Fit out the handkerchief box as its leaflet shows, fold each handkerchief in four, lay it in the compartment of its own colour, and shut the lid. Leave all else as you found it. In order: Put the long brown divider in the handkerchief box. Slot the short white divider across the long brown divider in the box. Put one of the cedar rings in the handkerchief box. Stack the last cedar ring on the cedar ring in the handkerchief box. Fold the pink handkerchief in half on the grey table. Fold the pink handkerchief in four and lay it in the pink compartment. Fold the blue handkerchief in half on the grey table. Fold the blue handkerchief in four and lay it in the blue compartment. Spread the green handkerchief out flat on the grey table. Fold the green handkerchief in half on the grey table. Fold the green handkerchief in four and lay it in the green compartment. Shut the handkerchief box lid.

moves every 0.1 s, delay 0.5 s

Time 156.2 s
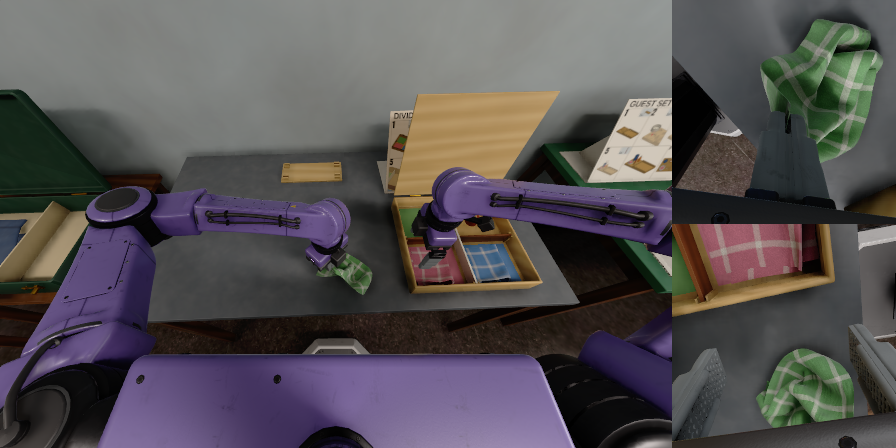C557 R561628318499600500501500400092e629550274 L502639313499600500572501569002e418579308 E500557

L527447528500515500500
L516467525500512500500
L501491519500509499500
L485515511
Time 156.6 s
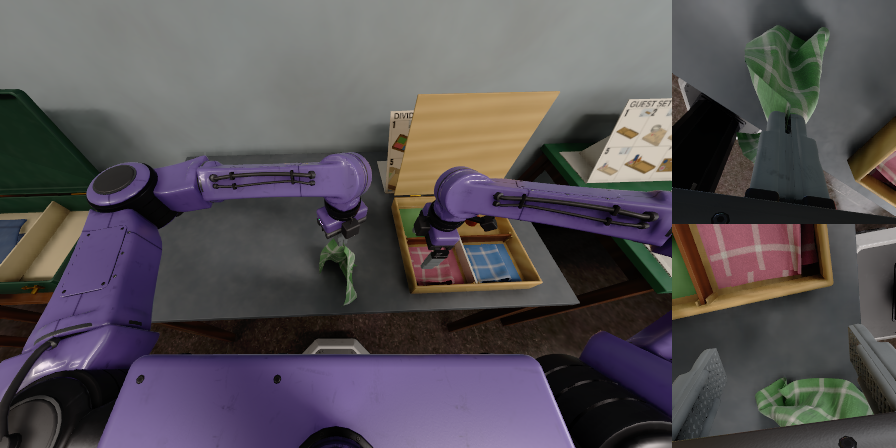C557 R562628317500600500501500400092e629550273 L510619321499600500589501545002e426569311 E500557

L473531506e476527499
L466541502e467532496
L463546500e465535493
L461549499e461536489
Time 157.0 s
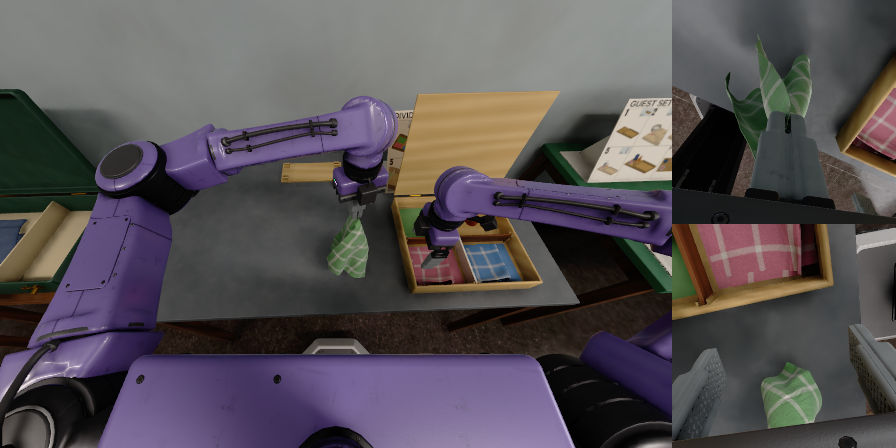C557 R562628317500600500501500400092e629550273 L518604329498600499596502529002e436560313 E500557

L459550498500500500500e461535486
L458551499500500497500e457539480
L458552499500500494500
L458552499500500491500
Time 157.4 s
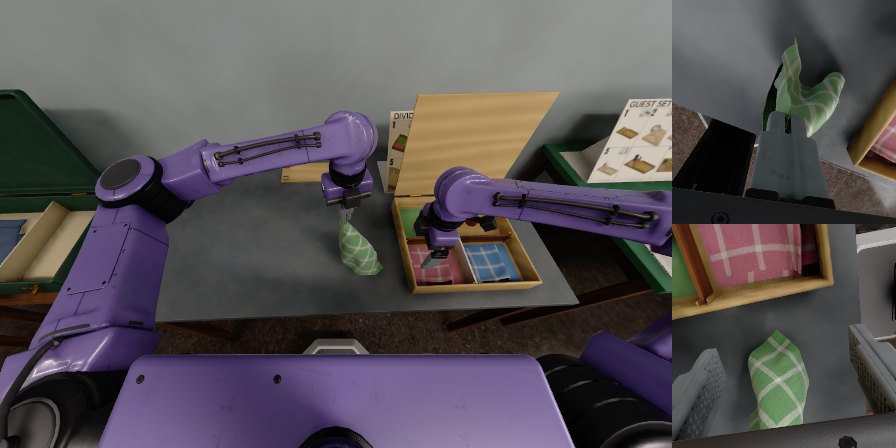C557 R562628317500600500501500400092e629550273 L511613331500600500596500526002e431566312 E500557

R498501500 L458553499500500490500
R492505502 L458552499501500490500e455533459
R483512504 L458550499501500490500e459529457
R469521508 L460547499501500491500e463523458
